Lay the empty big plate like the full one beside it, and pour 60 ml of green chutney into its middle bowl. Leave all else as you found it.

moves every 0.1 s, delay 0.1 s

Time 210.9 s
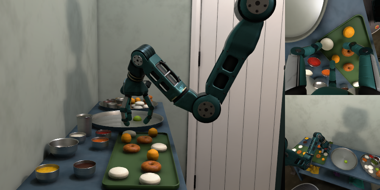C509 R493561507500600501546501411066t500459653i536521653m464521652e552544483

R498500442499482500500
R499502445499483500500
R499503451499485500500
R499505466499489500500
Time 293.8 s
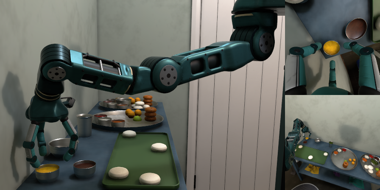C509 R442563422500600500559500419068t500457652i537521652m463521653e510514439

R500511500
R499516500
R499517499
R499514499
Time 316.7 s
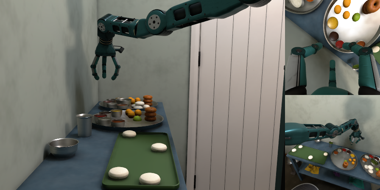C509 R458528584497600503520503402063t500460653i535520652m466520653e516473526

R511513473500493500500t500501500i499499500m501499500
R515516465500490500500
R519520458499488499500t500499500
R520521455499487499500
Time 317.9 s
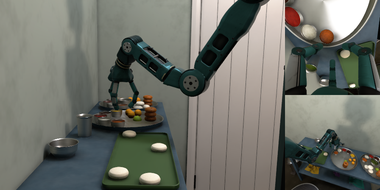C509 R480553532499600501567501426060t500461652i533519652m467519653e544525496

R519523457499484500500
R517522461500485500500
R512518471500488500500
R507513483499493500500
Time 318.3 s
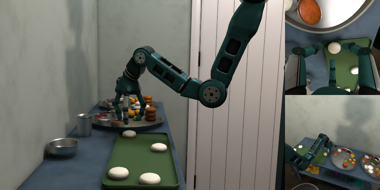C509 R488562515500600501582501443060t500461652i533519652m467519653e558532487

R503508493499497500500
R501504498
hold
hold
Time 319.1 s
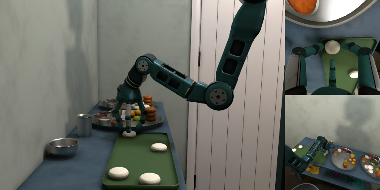C509 R488568513500600500585500447055t500464652i531518652m469518652e562534485

R503508499
R505503497
R506500495
R506500496
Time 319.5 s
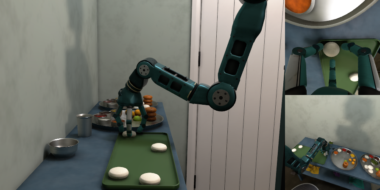C509 R489571512500600500585500447057t500463652i532518652m468518652e564534484

R502502499
R498504502
R497504502
R498503501
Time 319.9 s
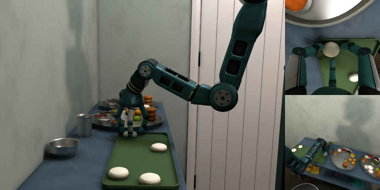C509 R490572512500600500584500447057t500463652i532518652m468518652e565535484

hold
hold
hold
Rt500505500i496498500m504498500
hold
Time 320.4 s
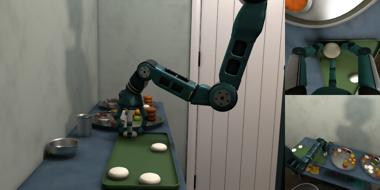C509 R490573512500600500584500447057t500463652i532518652m468518652e565534484

Rt500505500i496498500m504498500
Rt500505500i496498500m504498500
Rt500505500i496498500m504498500
Rt500499500i501500500m501499500
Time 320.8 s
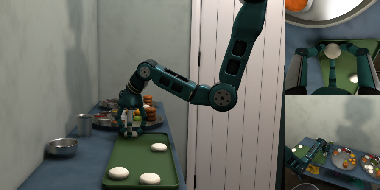C509 R490573512500600500584500447047t500469653i528516652m473516653e565534484

Rt500503499i496498499m504498499
Rt500506498i492496497m507496497
hold
Rt500506498m507496498
R500498500
R500494500
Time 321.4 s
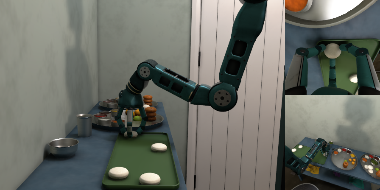C509 R490573512500600500584500447044t500470652i527515652m474515652e565534484

R501489503500501500500
R503483508500502500500
R507482518500505500500
R512484530500509500500
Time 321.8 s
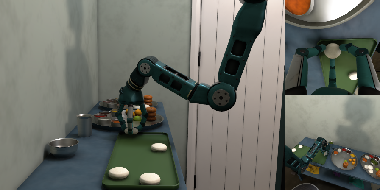C509 R490569513500600500584500445044t500470652i527515652m474515652e564534484

R517489541500513499500
R519493548500515499500
R521498551500515500500
R521501552500515500500
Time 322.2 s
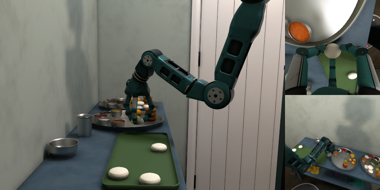C509 R496564529500600500573500432044t500470652i527515652m474515652e562533489

R520506548501514500500
R517510542501512500500
R514514532501509499500
R508517519500505499500
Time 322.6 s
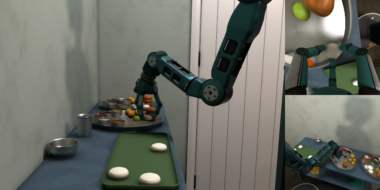C509 R505566549499600500559500419044t500470652i527515652m474515652e562532495

R503516509501502500500
R501512503
R500507500
R500503499
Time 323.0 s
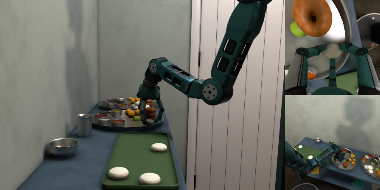C509 R507572554500600500555500416044t500470652i527515652m474515652e563532497

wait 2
Rt500503499i497498499m503498499
R500500500t500499500i499500500m500500501
R500499500i501500500m499501500
Rt500498500i501501500m499501500
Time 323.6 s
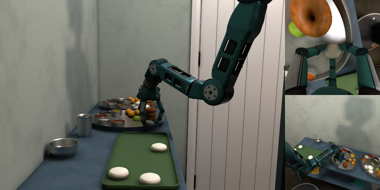C509 R507573554500600500555500416046t500469652i527516652m473515653e563532496

R500498500t500498500i502501500m498501500
R500497500t500497500i503502500m497501500
R500491499t500496500m496502500
R499485496i502501500
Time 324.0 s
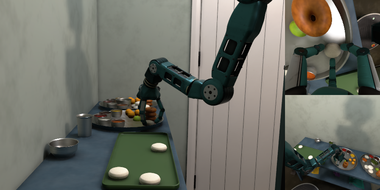C509 R507572554500600500555500416051t500466652i530517652m471517653e563532496

R497482484500501500500
R495483470
R493487455499501500500
R491491447499501500500i501500500
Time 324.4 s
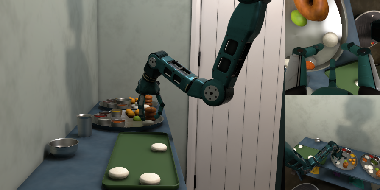C509 R505565546500600501554501416056t500464652i531518652m469518653e563533494

R490495443
R490497442
R491499442500499499500
R490500443500498500500
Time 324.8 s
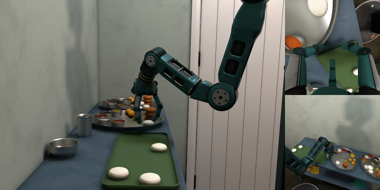C509 R501562522500600501553501415056t500464652i532518652m469518653e566534486

R490501443499497500500
R490500443499497500500
R490500443499497500500
R490500442499497500500
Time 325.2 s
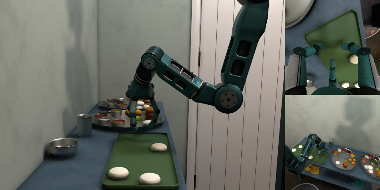C509 R497563498500600501556501417056t500464652i532518652m469518653e566535480

R490500442499496500500
R490500443499496500500
R490500443
R490500443499498499500
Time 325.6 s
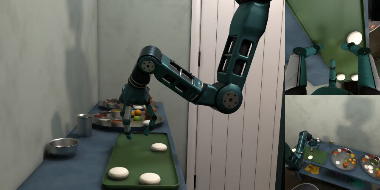C509 R493563474499600501560501420056t500464652i532518652m468518653e563534474

R491500442
R491500443499499500500
R490500443
R490501444
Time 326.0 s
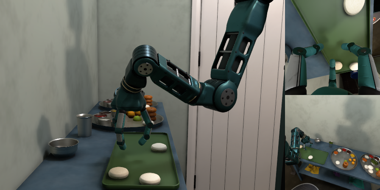C509 R489563450500600500562500421056t500464652i532518652m468518653e556531464

R491502446499501500500
R492502452500502500500
R495504467
R497505483499501500500
